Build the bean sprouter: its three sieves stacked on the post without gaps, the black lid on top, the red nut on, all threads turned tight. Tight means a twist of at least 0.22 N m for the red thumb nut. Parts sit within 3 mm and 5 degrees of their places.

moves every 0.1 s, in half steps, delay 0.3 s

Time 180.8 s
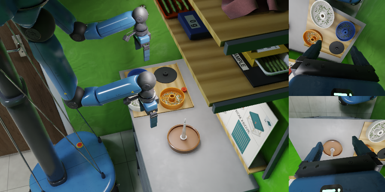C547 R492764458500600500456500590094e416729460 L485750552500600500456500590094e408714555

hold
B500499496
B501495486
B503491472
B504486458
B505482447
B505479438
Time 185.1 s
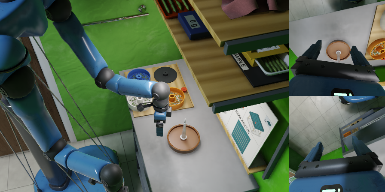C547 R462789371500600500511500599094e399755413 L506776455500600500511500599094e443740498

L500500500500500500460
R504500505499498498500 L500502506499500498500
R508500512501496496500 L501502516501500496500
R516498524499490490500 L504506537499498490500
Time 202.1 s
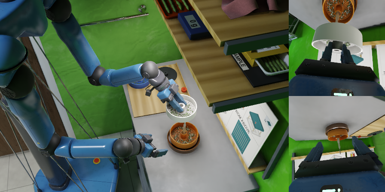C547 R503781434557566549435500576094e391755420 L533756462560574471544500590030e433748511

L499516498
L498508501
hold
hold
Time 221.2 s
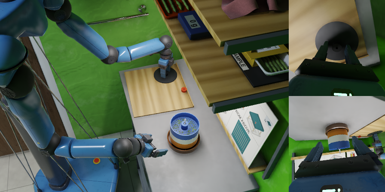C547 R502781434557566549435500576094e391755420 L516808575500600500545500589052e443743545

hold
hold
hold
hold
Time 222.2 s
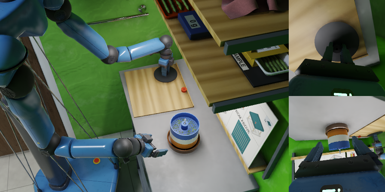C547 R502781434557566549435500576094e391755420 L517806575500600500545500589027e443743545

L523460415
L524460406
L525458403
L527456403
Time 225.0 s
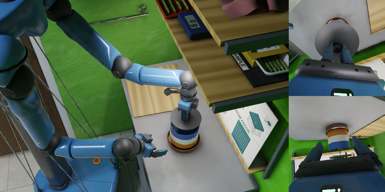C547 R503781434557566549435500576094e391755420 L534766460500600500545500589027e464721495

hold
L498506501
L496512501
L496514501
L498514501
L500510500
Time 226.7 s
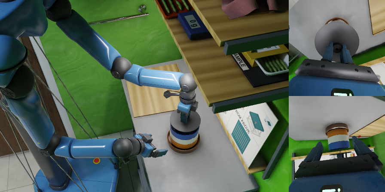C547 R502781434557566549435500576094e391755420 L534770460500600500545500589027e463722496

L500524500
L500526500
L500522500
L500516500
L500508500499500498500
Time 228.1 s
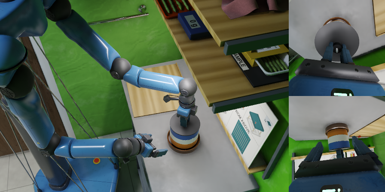C547 R502781434557566549435500576094e391755420 L534777460501600499545500589027e462723496

hold
hold
hold
L500500500
L500490500
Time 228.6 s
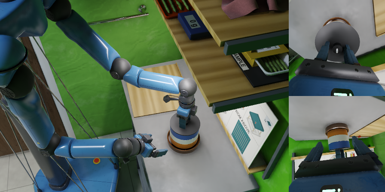C547 R502781434557566549435500576094e391755420 L534777460501600499545500589054e462724496

L501476502
L501456502
L499444504500498500500
L500450519499494498500
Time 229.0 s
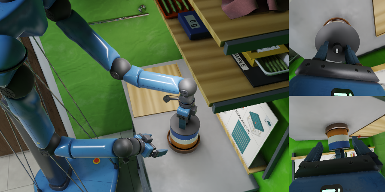C547 R502781434557566549435500576094e391755420 L534775460501600499545500589054e462723496

L504466537499492496500
L505486561498486494500
L506498582498480492500
L508506596497474490500
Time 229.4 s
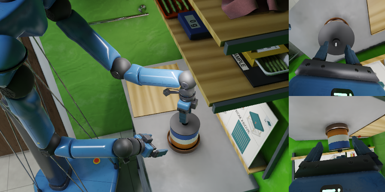C547 R502781434557566549435500576094e391755420 L534765463502600499542500591054e463724498

L510514602497472490500
L508526601497474490500
L507536599499476490500
L509542598501476489500
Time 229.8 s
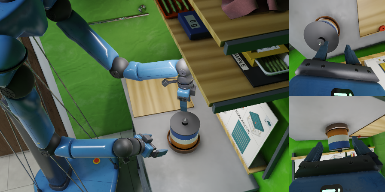C547 R503781434557566549435500576094e391755420 L536765478508600498530500596054e459730506

L509544598501474489500
L507544599501474489500
L507544597501476489500
L508544596501476489500
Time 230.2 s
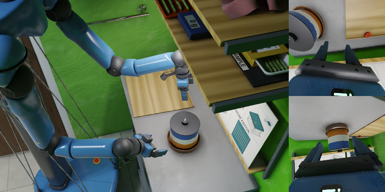C547 R502781434557566549435500576094e391755420 L538773503517599499508500600054e452739519

L508546596501476489500
L507544590501478489500
L505544580503480491500
L503548560502484493500
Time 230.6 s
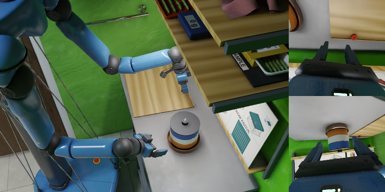C547 R502781434557566549435500576094e391755420 L540783525524597503489500599054e447743527

L502550537501490496500
L501540516501496497500
L502528506
L500516500
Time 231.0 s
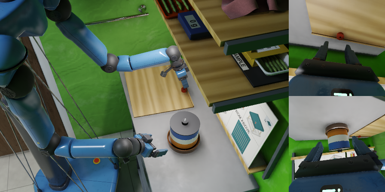C547 R502781434557566549435500576094e391755420 L541794540529595507476501597054e444744531

L500508500
hold
hold
hold
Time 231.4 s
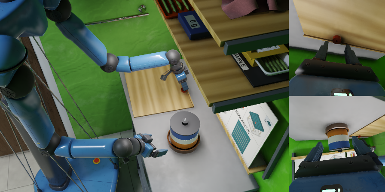C547 R502781434557566549435500576094e391755420 L541800542530595508475500597054e444744531

L499492498
L499488496
hold
L497504499
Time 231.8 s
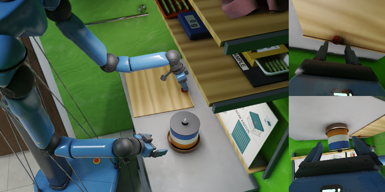C547 R502781434557566549435500576094e391755420 L541799542530595508475500597054e444744531

L497508499
L499508498
L500504500
hold
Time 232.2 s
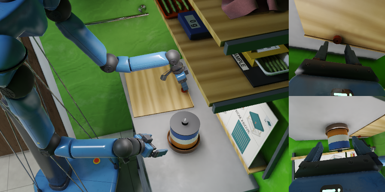C547 R502781434557566549435500576094e391755420 L541799541530595508475500597054e443745531

hold
hold
L500506500500504500500
L503514501500508500500
L503524503500510500500
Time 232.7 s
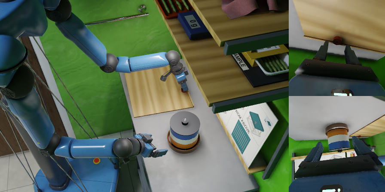C547 R502781434557566549435500576094e391755420 L541800541530595508475500597054e443745531

L503532501500510500500
L502532499500508500500
L502524499500504500460
L500512500500502500460
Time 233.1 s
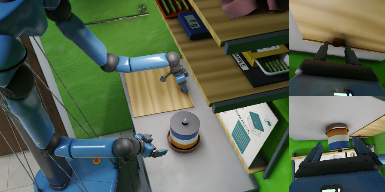C547 R502781434557566549435500576094e391755420 L541805542530595506481500598054e444744531

L498506501500500500460
hold
hold
L500500500500500500460
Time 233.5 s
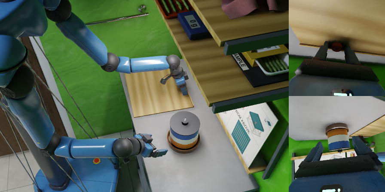C547 R502781434557566549435500576094e391755420 L542809542530595505484500599054e445744531

hold
hold
hold
hold
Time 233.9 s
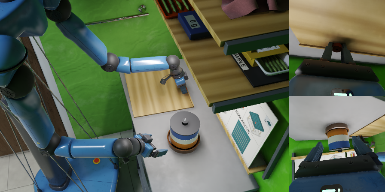C547 R502781434557566549435500576094e391755420 L541809542530595505483500599030e445744531

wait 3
L502490499
L501478497
L499460492
L497448484
L496446463
L495450441500502500500
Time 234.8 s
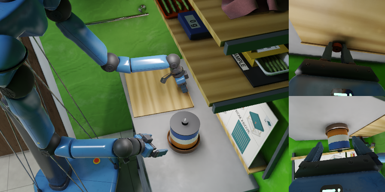C547 R503781434557566549435500576094e391755420 L542804541530595505483500599030e444744531

L492450425
L492448418500502500500
L493448414500504500500
L492448412
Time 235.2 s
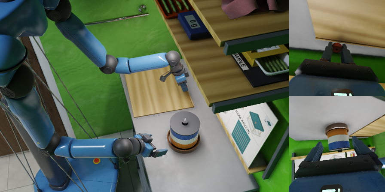C547 R502781434557566549435500576094e391755420 L541794531531595505484500599030e443745528

L493448414
L493448414500502500500
L493448414
L492448412498502501500
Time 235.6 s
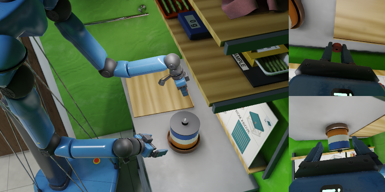C547 R502781434557566549435500576094e391755420 L539781510531595505486500599030e444744520

L492446412498504501500
L491448415
L492452412500502500500
L492458410500502500500
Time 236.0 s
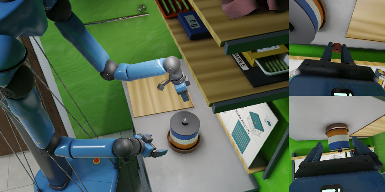C547 R502781434557566549435500576094e391755420 L537770491531595504488500599030e447741512

L492474412
L492490418500502500500
L493504435500504500500
L495512453
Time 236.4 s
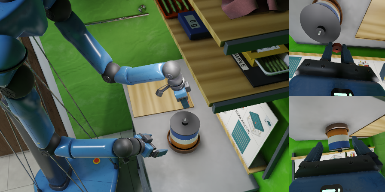C547 R502781434557566549435500576094e391755420 L535761474531595504489500599030e450737505

L498516473
L499518490
L499516498
hold
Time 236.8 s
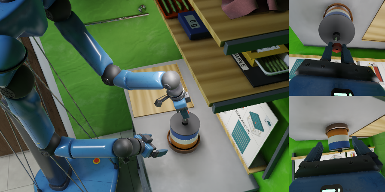C547 R502781434557566549435500576094e391755420 L534763460531595503491499600030e451734497

L500502500
hold
hold
L498500501
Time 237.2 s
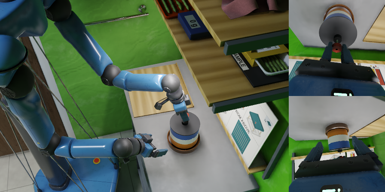C547 R502781434557566549435500576094e391755420 L534765460531595503491500600030e451734497

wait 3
L498504501499500504500
L496508501498500507500
L496512501
L498514501501500502500
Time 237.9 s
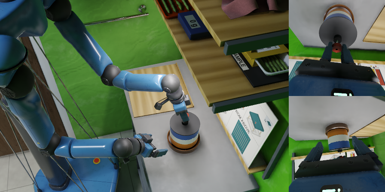C547 R502781434557566549435500576094e391755420 L534766460530595503491500600030e451734497

L498514501
L498514501
L498516501
L498518501
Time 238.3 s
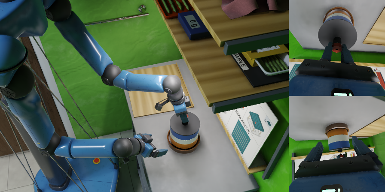C547 R502780434557566549435500576094e391755420 L534768460528596503491500600030e451734497

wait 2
L498512501
L498508501
L501504502
hold
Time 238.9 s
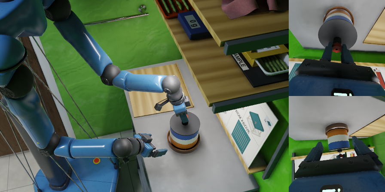C547 R502780434557566549435500576094e391755420 L534768460529596503491500600030e451734498

L499504504
L497504503
L496504499
L495504497
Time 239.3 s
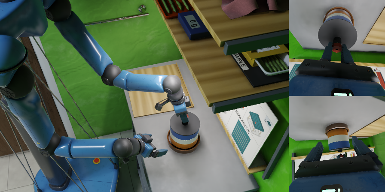C547 R502781434557566549435500576094e391755420 L534768460528596503491500600030e451734498

L499504496
L503504495
L504504499
L505504503
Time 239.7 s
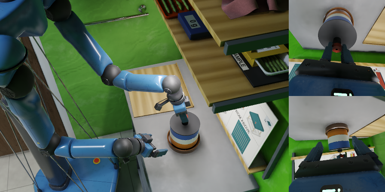C547 R502780434557566549435500576094e391755420 L533768460528596503491500600030e451734498

L501504504
L499504503
L496506501
L496508501
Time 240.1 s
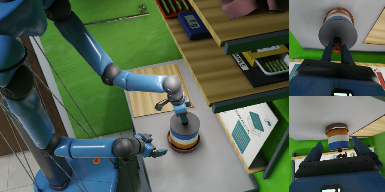C547 R502780434557566549435500576094e391755420 L534768460528596503491500600030e451734497

hold
L499510503
hold
hold
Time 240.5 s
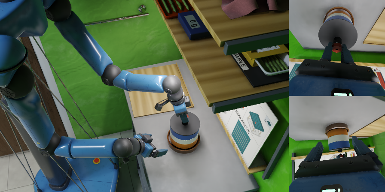C547 R502780434557566549435500576094e391755420 L534768460529596502491500600030e451734497

L499506503
L501504502
L503504503
L504504507
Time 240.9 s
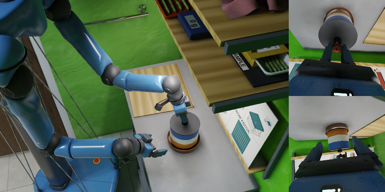C547 R502781434557566549435500576094e391755420 L534768460528596502491500600030e451734497

L501504508
L496504506
L492504502
L492504501
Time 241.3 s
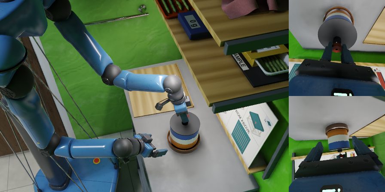C547 R502780434557566549435500576094e391755420 L534768461528596502491500600030e451734498

L492504496
L496504493
L499504492
L502504493
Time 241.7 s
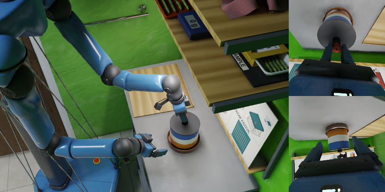C547 R502780434557566549435500576094e391755420 L533768461528596503491500600030e450735498

L504504494
L508504498
L509504501
L506504504
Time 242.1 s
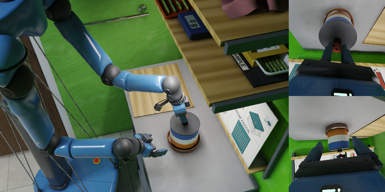C547 R502780434557566549435500576094e391755420 L533768459528596503491500600030e451734497

L502504508
L501504508
L497504505
L494504500
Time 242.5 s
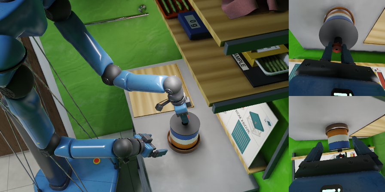C547 R502781434557566549435500576094e391755420 L534768460528596503491500600030e452733497

L494506500
hold
L494508502
hold
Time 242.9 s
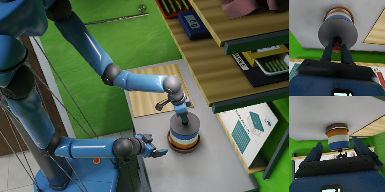C547 R503781434557566549435500576094e391755420 L534768460529596503491500600030e451734498

hold
L494502502
L496498501
L498494501500500500500
L501492502501500496500
L503494501
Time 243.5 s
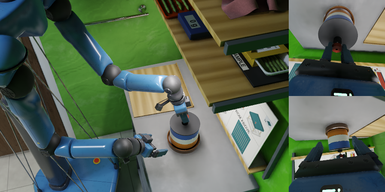C547 R503781434557566549435500576094e391755420 L534768460529596502491500600030e451734497

L503498501
L502500499499500498500
L502500499
hold
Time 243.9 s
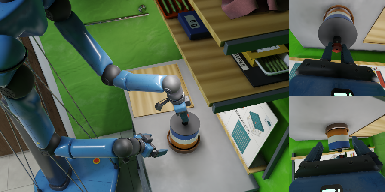C547 R502780434557566549435500576094e391755420 L534767460530595503491500600030e451734498

hold
hold
hold
L500506500
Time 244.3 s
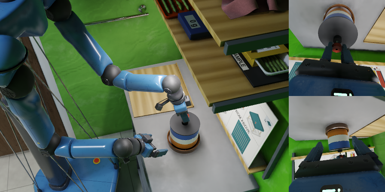C547 R502781434557566549435500576094e391755420 L535767460531595503491500600030e451734498

L500512500
L500516500
L500520500
L500522500
L500524500
